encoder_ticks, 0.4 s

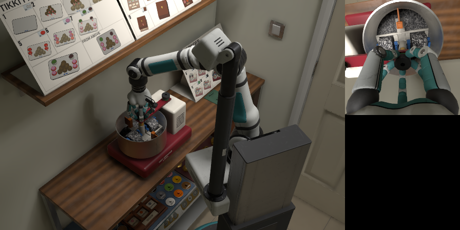R joints -42 11 107 0 62 -16, 416 324 1103, 0 0 -100, 52 85 0, 32, tips 0 -24 146, 24 -8 145, 16 19 146, -14 19 146, -23 -7 146. Torso joints 701. Base. Camera -832 675 2286, 68 -28 -68, -37 -93 0
1568,2168,3266,2047,2757,1864,32,0,-24,146,24,-8,145,16,19,146,-14,19,146,-23,-7,146,701,0,0,2048

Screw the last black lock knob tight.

1569,2169,3264,2049,2759,2410,17,0,-11,140,7,-2,137,2,4,135,-2,3,136,-4,-2,136,702,0,0,2048
